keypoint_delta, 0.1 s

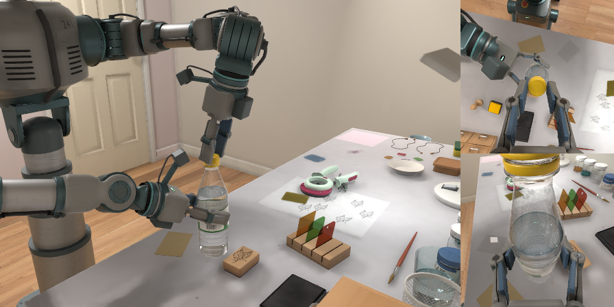R -37 372 679, 78 42 46, 51 0 -86, 61. L -36 241 675, -24 96 14, 51 0 86, 30. Camera 467, 0 34 94, 100 1 0

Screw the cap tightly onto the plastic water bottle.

R500500500503500496498499504 L497503496490499479517499534
